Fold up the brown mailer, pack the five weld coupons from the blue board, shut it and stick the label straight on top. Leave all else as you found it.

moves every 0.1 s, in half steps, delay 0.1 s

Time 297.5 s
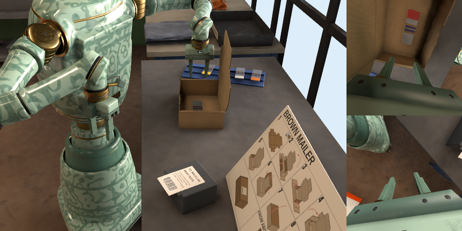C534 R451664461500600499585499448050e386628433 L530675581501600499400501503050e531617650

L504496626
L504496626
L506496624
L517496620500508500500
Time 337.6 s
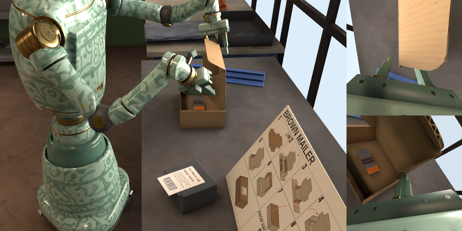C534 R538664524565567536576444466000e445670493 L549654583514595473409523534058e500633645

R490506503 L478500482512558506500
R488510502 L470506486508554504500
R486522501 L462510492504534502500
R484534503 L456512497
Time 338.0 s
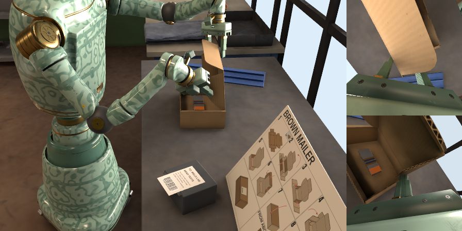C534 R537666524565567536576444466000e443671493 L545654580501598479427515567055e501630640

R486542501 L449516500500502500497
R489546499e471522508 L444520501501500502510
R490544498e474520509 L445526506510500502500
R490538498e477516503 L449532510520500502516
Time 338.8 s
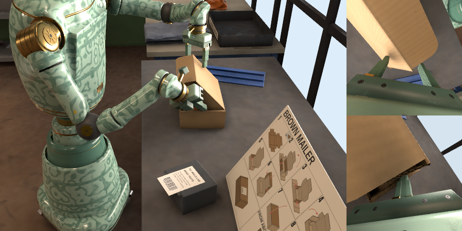C534 R530680523565567537576444467000e431679492 L526664582500600497431503572078e500631647

R409424461489492514500
R411418467488490520500
R416408483488484533500
R425410497488480543500
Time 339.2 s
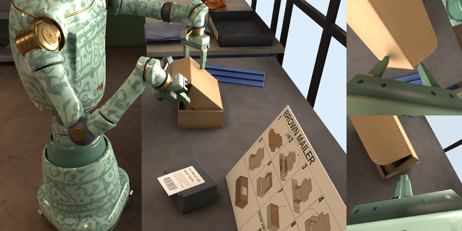C534 R512664516555576534584451475000e434668473 L526665582500600498430502572078e500631647

R452442498491488530500 L498502501
R479476496496496514500
hold
hold
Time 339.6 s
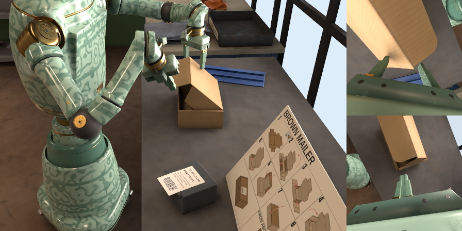C534 R504654516538586534592465484000e439654464 L526665582500600498430502572078e500631647

R488492546501498504500 L494502502
R478486590501496507500e546478525 L491502502503500500500
R476484610501496507500e557476539 L490502503
R480488609e558482549 L487502503503502500503
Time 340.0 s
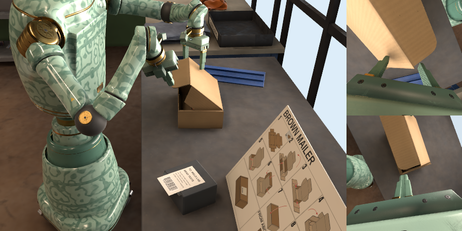C534 R501652528535587534594468485000e447651468 L525665582500600499430501572078e500631647

R493500609501502494500e549502563 L487502503
R506516603500506487500e535528578 L488502502
R517532581501506486500 L493500501501500502500
R524544555501504489500 L496500501
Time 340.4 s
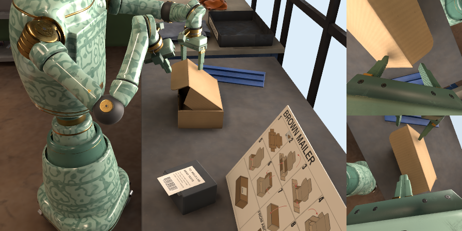C534 R501654550539586533592464484000e455655483 L523666583501600500431501572082e500631648

R527550530
R527552517
R523546507 L496502501
R517538502e478532518 L494504499
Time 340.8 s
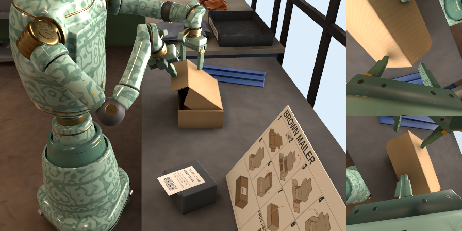C534 R506663556542584533591462482000e452662490 L523666583500600500431500572081e500631648

R514532499 L494506499
R514532499 L496506501
R517538499 L493510501
R517546499 L488518502e494522502
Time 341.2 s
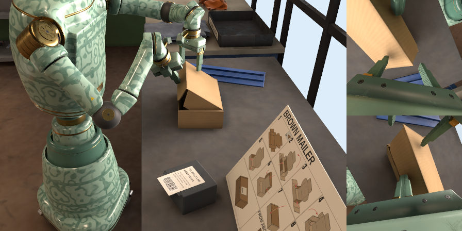C534 R510672556542584533591462482000e448668493 L522667583500600500431500572081e499632648

R508550501 L486526501
R500548500 L484530500
R499532498 L487524500
R496512498499500498500 L493518501
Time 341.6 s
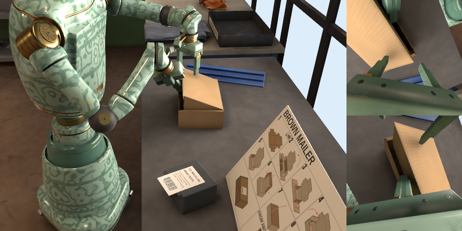C534 R511680556542584533591462482000e444671494 L519672583500600500431500572081e498636649

R482488494 L493520501
R465472485e487500484 L491528502
R457460453e480494457 L493532501
R453454420e476482426 L494530499
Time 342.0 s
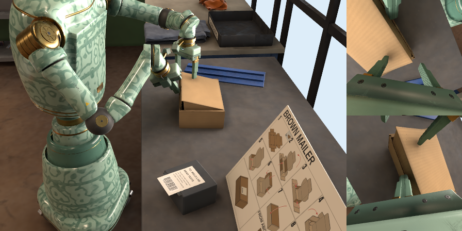C534 R507679555543584533590461483000e442672492 L517676583500600500431500572081e496640649

R452448397e471470405 L496524501
R457450396e466464404 L498518501
R471468433 L498516501
R488488476 L500516500
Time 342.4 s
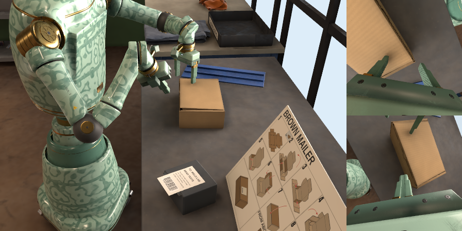C534 R498669536544584533590460482000e435667474 L517681583500600500431500572081e495644649

L500510500
R500498500
hold
hold
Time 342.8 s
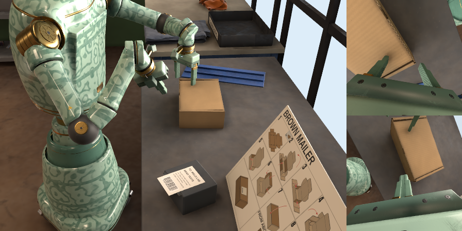C534 R496668533543584533590461482000e434665471 L517683583501600500431500572081e494645649

hold
R496492447 L503456503500496500495
R490482392e443478436 L510416510497488500471
R485478370e430474433 L526420523493468495500
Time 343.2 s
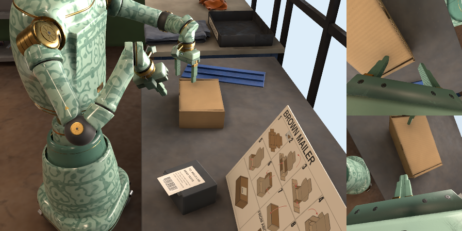C534 R495666522543584533590461482000e429663464 L518675584501600499428501569052e497639651

R485478370e430472439 L542450536491446492474
R489480372499498498500e430474449 L555472548488434492500
R491484371498498494510e431480463 L559478547487432490475
R489486370496496488507e431492476 L559480547487430490500
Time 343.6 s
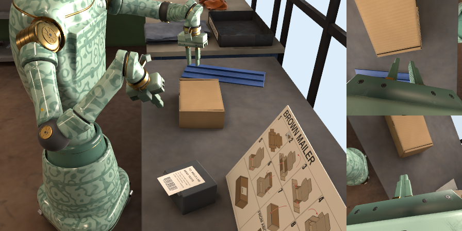C534 R493662498544583533590459483000e417659455 L527667592508599494408510537011e496634657

R488490371493492482507e436506491 L555480545487434490500
R489494372493490475500e445522509 L534488529492460494500
R489498372490488469509e458536524 L512496511497486497500
R489504370488486463500e475546539
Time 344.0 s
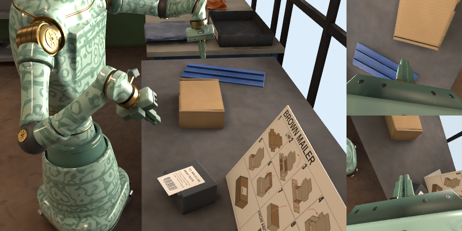C534 R491660470554577534583446491004e404660453 L536664599517598491401517500000e494632664

R489508370486482457516e494546543
R488510371485482453500e511540542
R487514374484482451505e528528531
R488522381485482453500e537512517
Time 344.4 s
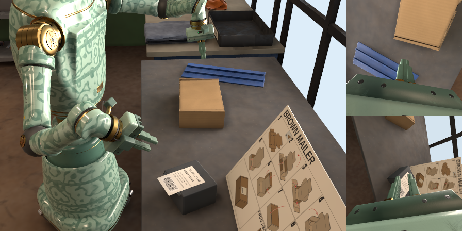C534 R487662439574557536558419509025e403670462 L536664599517598491401517500000e494632664

R491536394487484459500e541498506
R496568431491490474500e537506514
R498594468494496487500e526516525
R499572493e513516523
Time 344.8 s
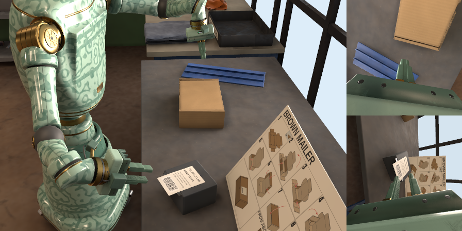C534 R486676424581542540538409518025e410671465 L536664599517598491401517500000e494632664

hold
R498504501
hold
hold
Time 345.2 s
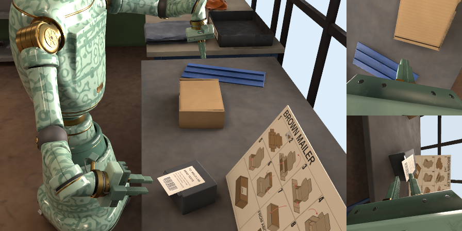C534 R486679424581542540538409519025e411672466 L536664599517598491401517500000e494632664

hold
R528512506500498500500
R553524511
R555520517500498500500
R542510517
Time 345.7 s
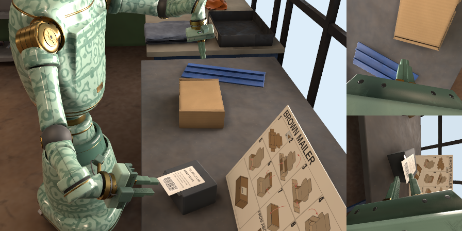C534 R493682426581542541538409519025e417671467 L536664599517598491401517500000e494632664

R523502512
hold
hold
R498498501500500500475
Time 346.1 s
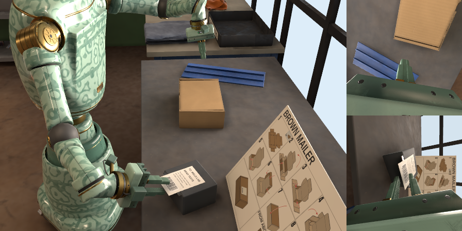C534 R497683428581542541538409519025e419671468 L536664599517598491401517500000e494632664

R498498501
hold
hold
hold
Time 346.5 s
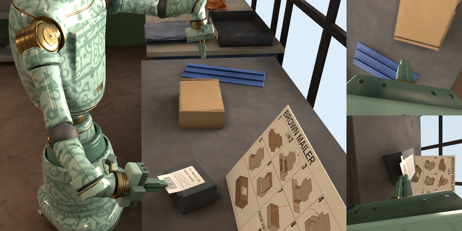C534 R497682428581542541537409518002e419671468 L536664599517598491401517500000e494632664

hold
R501502502
R501486502
R501466502
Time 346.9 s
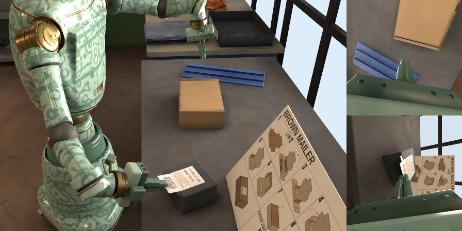C534 R497682428581541541537409518001e419671468 L536664599517598491401517500000e494632664

R497450500e500492490
R493438498
R486430496
R482430494
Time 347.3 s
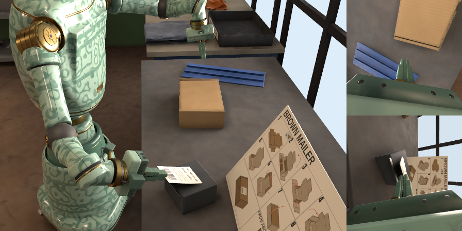C534 R497671427581542541538409519000e419669465 L536664599517598491401517500000e494632664

R486454496
hold
hold
hold
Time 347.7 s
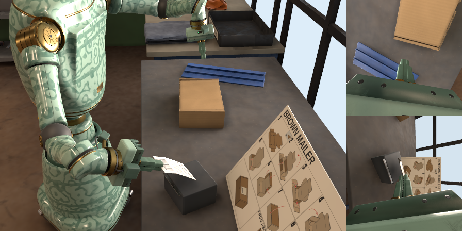C534 R495663426581543541538410519000e416666461 L536664599517598491401517500000e494632664

R500498500e491498495
Re466492481
R498500501e446484472
Re441476468
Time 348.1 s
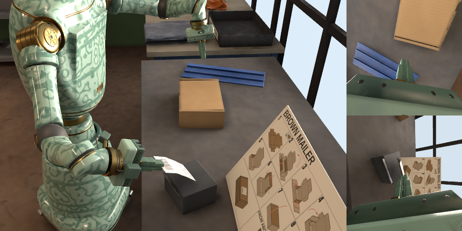C534 R495663426581543541538410519000e410665458 L536664599517598491401517500000e494632664

R498500501e441470465
R500502503e445468467
R510500538502506499500e452496492 L512498483
R524496589502512496500 L527498460500502500500
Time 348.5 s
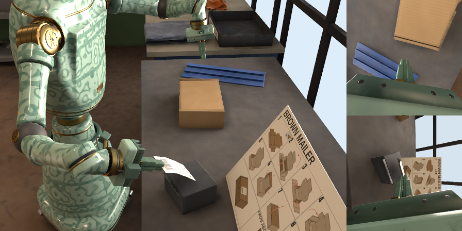C534 R496663429581543539538410519000e399660453 L537664598517598491401517500000e494632663

R532496621502516493500 L525500464
R535496629502518493500 L513500484
R536494630501518494500e497554559
R535494629501518494500e512552562
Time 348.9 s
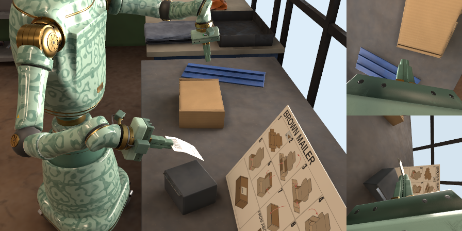C534 R502663452587540530537408514000e395669461 L541664593517598491401517501000e497632657

R534494627502518493500e524552571
R535494626502518493500e534552583
R535492626501518494500e545548597
R534494624501518494500e551544613
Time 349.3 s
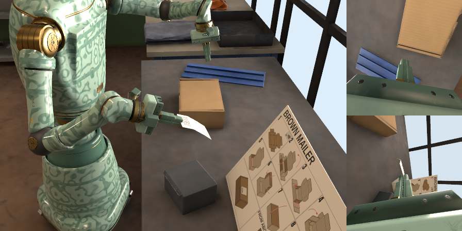C534 R511662482592536517535407507000e402683482 L540664593517598491401517501000e497632657

R534494624501518494500e551538629
R537494625501518494500e547528640
R534494624501518494500e532514628
R528498624501516494500e517502620 L497498500
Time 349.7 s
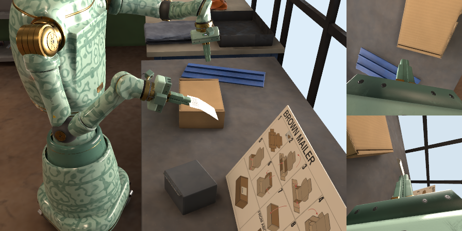C534 R518661506594533506533406503000e409688503 L541664593517598491401517501000e497632657

R518504624501512492500e501498590
R511510628501510489500e490500552
R502518630500506487500e490502519
R495522627500500487500e491500508
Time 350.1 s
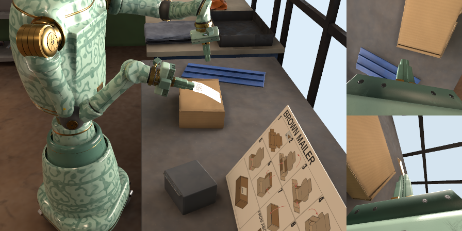C534 R522662533596527498527404499000e411689522 L540664593517598491401517501000e497632657

R492518592500498490500e496500501
R494508541
hold
hold
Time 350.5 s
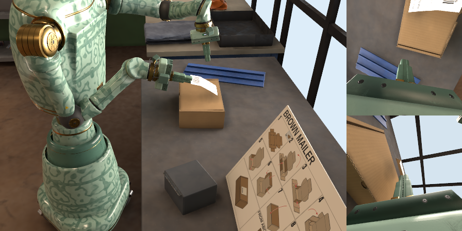C534 R521665549598521498521402500000e410689524 L540664593517598491401517501000e497632657

hold
hold
hold
R500500497
hold
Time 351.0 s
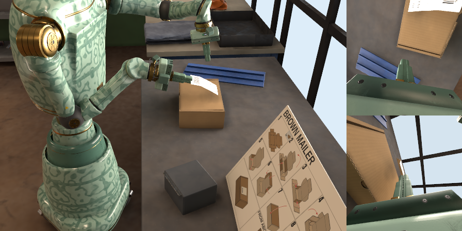C534 R521665549598521498521402500000e410689523 L540664593517598491401517501000e497632657

hold
R493520498 L501510448e511512453
R489542496500498500500 L502520398e520516407
R491548495 L501526371
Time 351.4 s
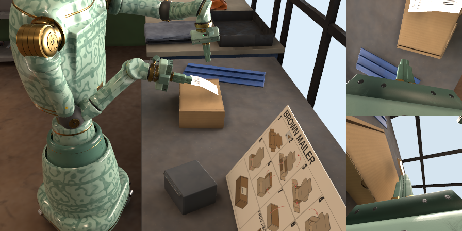C534 R521667549598521498521402500000e409689523 L541665589517598491401517501000e497633654

R492538499 L500524373
R490536503 L501528381499498498500
R491534502 L500534392
R494520499 L499544416
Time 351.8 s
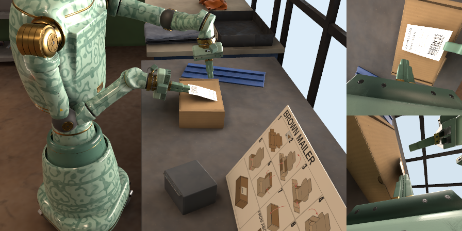C534 R519676548598521499521402500000e404690520 L541671563516598491401516500000e500635630

R497506500 L499552442
L499546470
R500498500500500500514 L498534488
R500494500 L499520498
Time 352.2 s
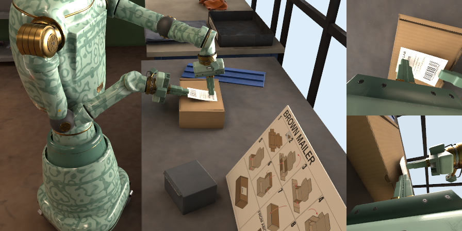C534 R519679548598521499521402500000e402690519 L541682550516598491401517500000e497639617

R500490500
hold
R497498500
R477496500
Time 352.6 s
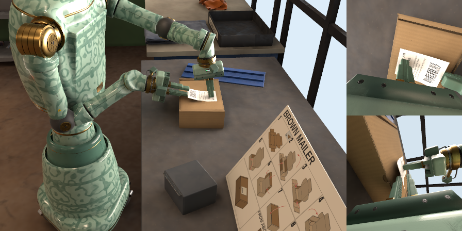C534 R518677548598521499521402500014e403690519 L541682550517598491402517500000e497639617

R459492494 L498508501
R456484471500500510500 L496500501
R463476442501502520500 L490492500
R466468417500502528500 L470492501
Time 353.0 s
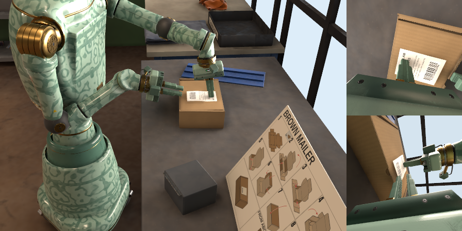C534 R512676546597524499524403500014e397690518 L541682550517598491402517500000e497639617

R472464402501500536503 L453498502
R481462397502498540500 L463510502
R492462398504498540515 L486516501
R497464402514496543500 L498512501
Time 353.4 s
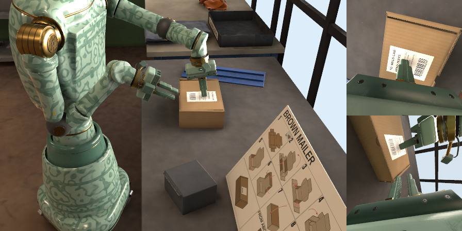C534 R506669526589546499546411498017e403690514 L534682550518598491402518500000e497641620

R496468410521494545524e636466515
R505474424523492541500e631456481 L497504500
R515478433525492537500e608454443 L496498501
R522478441526492533524e575450380 L493492501
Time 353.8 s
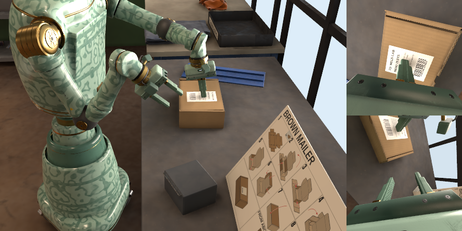C534 R506662506568572514573432490056e433681512 L534682550517598491402517500000e497641620

R525474436530492537500e544432310 L474492500
R525474423535492546500e523404288 L453496499
R515480439528496534500e509420359 L462508500
R504488473514498514500 L483516501
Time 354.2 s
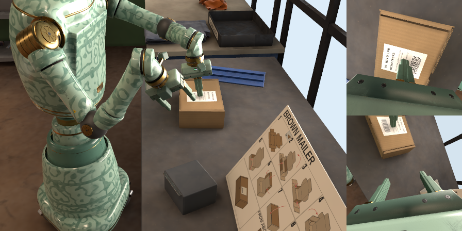C534 R512657492545582535589459482080e440665476 L528681550517598491402518500000e497642623

R499496498 L495512504
L497508503
R500500500 L494502502
L491492502
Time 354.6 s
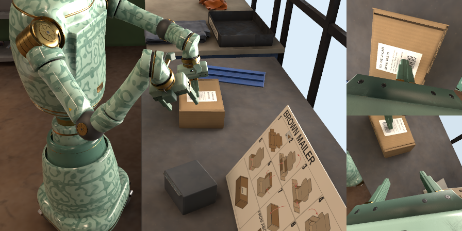C534 R511656491542582538591462481080e440664474 L527682550518598491402518500000e497642623

L473492501
L456496503
L463506502e494514505
L483514501
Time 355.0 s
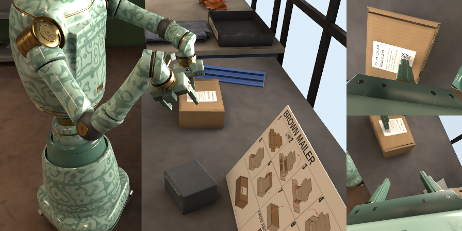C534 R512656491542582538591462481080e440664475 L521682550518598491402518500000e497643624

L496514501
L498506501501500502510
L497474515500500500508
L495434535496500498525
